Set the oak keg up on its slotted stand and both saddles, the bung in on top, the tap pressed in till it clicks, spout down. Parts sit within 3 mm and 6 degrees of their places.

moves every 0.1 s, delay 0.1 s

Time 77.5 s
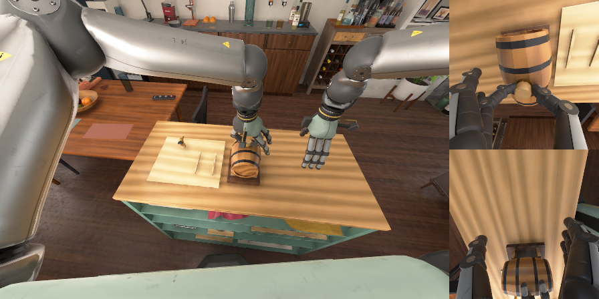C550 R574605342500600500488500401126t500425645i523574647m500574647r477574647e613501286 L522606348514598515406508532019t500520644i523422645m500483646r477422645e445514311

hold
L498500498t500496499m500506499
L498498498t500499500m500501500
Lt500501500m500499500
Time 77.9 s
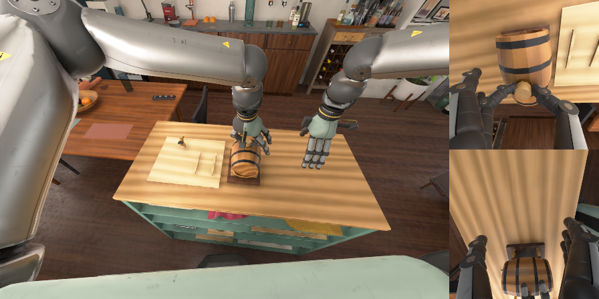C550 R574605342500600500489500401126t500425645i523574647m500574647r477574647e613501286 L522606348514598515406508532020t500520644i523422645m500482646r477422645e445513311

L499499499t500501500
Lt500501500m500500499
Lt500502500i500498499m500499500r500498499
Lt500506500i500495498m500494500r500495498
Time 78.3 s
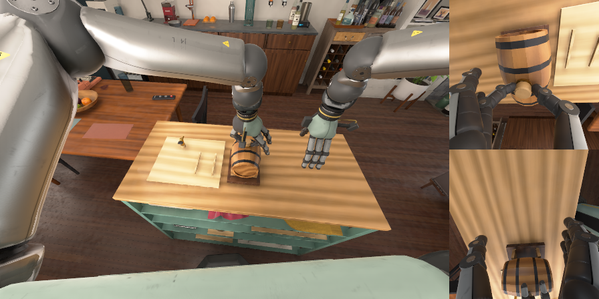C550 R574605342500600500489500401126t500425645i523574647m500574647r477574647e613501285 L522606348513598514406508532024t500521644i523422645m500480646r477422645e445513311

Lt500511500i500486492m500490500r500486493
Lt500509501i500482489r500485492
Lt500505500i500483489m500495500r500487492
Li500488491r500488491
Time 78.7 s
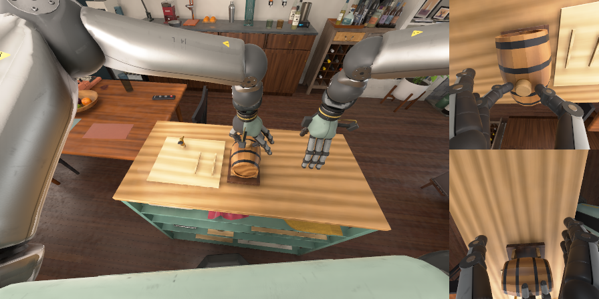C550 R574605342500600500489500401126t500425645i523574647m500574647r477574647e613501285 L522606348513598514406508532041t500530645i523408637m500472646r477409638e445513311

L499496499i500493494r500491493
L499493498r500493494
L499494499i500496496
L499497499r500498498
